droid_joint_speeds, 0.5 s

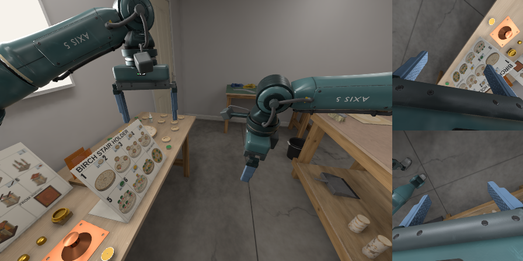R joints 128 50 -116 118 -77 78 -1, 422 -202 343, 20 -1 -98, 88 -43 18, 110. L joints 109 15 -75 73 -77 114 -117, 476 56 473, 0 0 -100, 0 100 0, 110. Torso joints 495. Base. Head -8 30. Camera 118 -14 628, 86 -11 -50, -13 -99 0

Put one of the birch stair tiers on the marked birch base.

[0.00, 0.02, 0.00, 0.00, 0.00, 0.00, -0.01, 0.00, 0.00, -0.01, 0.00, 0.00, 0.00, 0.00, 0.01, 0.00, 0.000, 0.059, 0.110, 0.003, 0.00, 0.00]
